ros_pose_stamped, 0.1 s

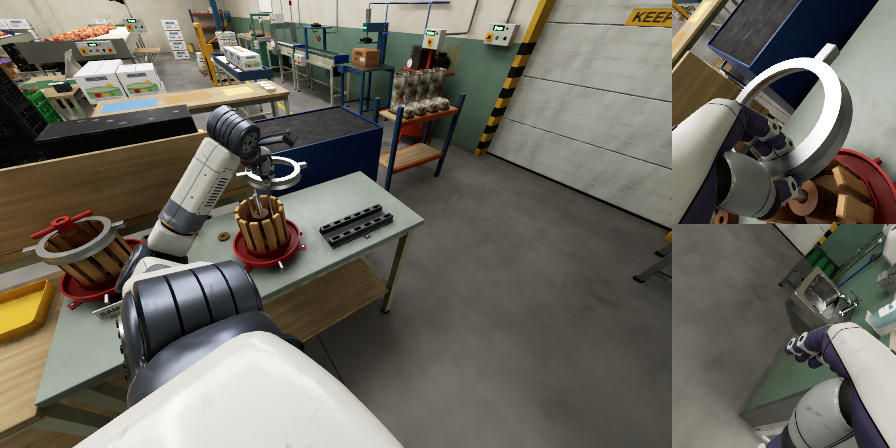R 491 -426 548, 0 0 -100, 100 0 0, 96, tips 15 -12 123, 21 106 124, 4 106 125, -13 107 122, -28 104 102. L 323 613 289, 3 5 -100, -55 -83 -6, 4, tips 15 -39 123, 24 -59 125, 7 -57 124, -10 -42 56, -22 -42 51. Head 50 43. Camera 105 64 649, 48 56 -68, 76 -65 0
right_pose: {position: {x: 0.4913, y: -0.4258, z: 0.5484}, orientation: {x: -0.707, y: -0.707, z: 0.000, w: 0.000}}
right_gripper: {position: 0.0960}
right_thumb: {thumb_x: 0.0149, thumb_y: -0.0120, thumb_z: 0.1231}
right_index: {index_x: 0.0211, index_y: 0.1056, index_z: 0.1242}
right_middle: {middle_x: 0.0039, middle_y: 0.1063, middle_z: 0.1253}
right_ring: {ring_x: -0.0125, ring_y: 0.1067, ring_z: 0.1216}
right_little: {little_x: -0.0281, little_y: 0.1044, little_z: 0.1022}
left_pose: {position: {x: 0.3233, y: 0.6126, z: 0.2893}, orientation: {x: -0.957, y: 0.288, z: -0.010, w: 0.027}}
left_gripper: {position: 0.0039}
left_thumb: {thumb_x: 0.0154, thumb_y: -0.0389, thumb_z: 0.1231}
left_index: {index_x: 0.0235, index_y: -0.0589, index_z: 0.1250}
left_middle: {middle_x: 0.0066, middle_y: -0.0566, middle_z: 0.1243}
left_ring: {ring_x: -0.0099, ring_y: -0.0422, ring_z: 0.0559}
left_little: {little_x: -0.0217, little_y: -0.0417, little_z: 0.0506}
head: {pan: 0.865, tilt: 0.742}

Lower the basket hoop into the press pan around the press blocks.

right_pose: {position: {x: 0.4908, y: -0.4259, z: 0.5484}, orientation: {x: -0.707, y: -0.707, z: 0.000, w: 0.000}}
left_pose: {position: {x: 0.2746, y: 0.6040, z: 0.2884}, orientation: {x: -0.955, y: 0.295, z: -0.010, w: 0.027}}
left_gripper: {position: 0.0000}
left_thumb: {thumb_x: 0.0192, thumb_y: -0.0537, thumb_z: 0.1173}
left_index: {index_x: 0.0222, index_y: -0.0496, index_z: 0.1222}
left_middle: {middle_x: 0.0057, middle_y: -0.0495, middle_z: 0.1210}
left_ring: {ring_x: -0.0100, ring_y: -0.0424, ring_z: 0.0558}
left_little: {little_x: -0.0211, little_y: -0.0413, little_z: 0.0508}
head: {pan: 0.863, tilt: 0.742}
